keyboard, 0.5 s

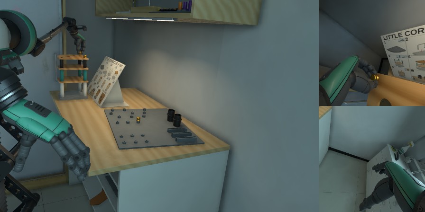R -181 267 438, 0 100 0, 100 0 9, 96, tips 15 -12 123, 21 106 124, 4 106 125, -13 107 122, -28 104 102. L -530 206 1834, -6 100 5, -32 3 -95, 13, tips 15 -31 125, 24 -59 126, 6 -58 126, -10 -43 56, -22 -42 51. Base. Camera 1303, 2 29 96, 100 -8 0

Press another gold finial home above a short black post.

L> f18 w1 x13 thumb 4 -23 -13 index -2 12 -5 middle -1 12 -8 little 1 1 1
